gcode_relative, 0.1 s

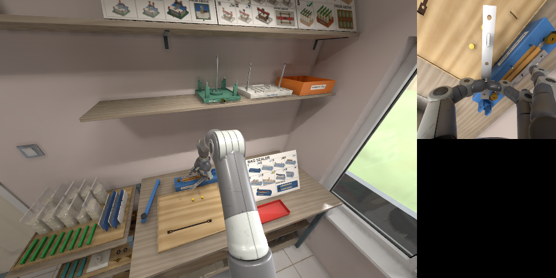R 697 -32 135, 3 4 -100, 83 56 5, 0, tips 0 -13 157, 30 98 175, 0 9 159, -30 94 176. Base. Camera 26 131 886, 81 -25 -53, -29 -96 0

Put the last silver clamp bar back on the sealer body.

G91 G1 X10.6 Y3.5 Z-0.2 A0.1 B0.1 C-6.3 S0.0
